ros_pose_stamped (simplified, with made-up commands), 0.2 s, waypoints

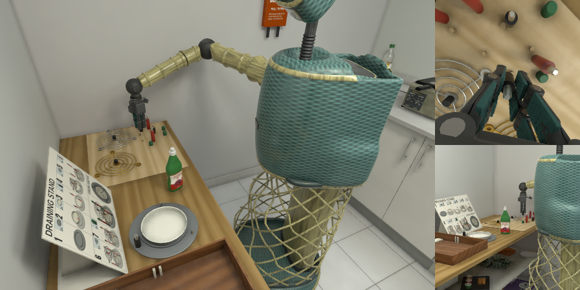R 780 -404 110, 0 0 -100, -66 75 0, 17. Base. Camera 444 948 845, -7 -84 -55, -100 7 2
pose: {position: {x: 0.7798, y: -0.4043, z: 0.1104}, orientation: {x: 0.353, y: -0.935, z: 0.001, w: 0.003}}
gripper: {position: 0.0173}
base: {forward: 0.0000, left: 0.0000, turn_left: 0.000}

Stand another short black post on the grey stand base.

pose: {position: {x: 0.7747, y: -0.3535, z: 0.1189}, orientation: {x: 0.337, y: -0.942, z: 0.001, w: 0.003}}
gripper: {position: 0.0004}
base: {forward: 0.0000, left: 0.0000, turn_left: -0.001}
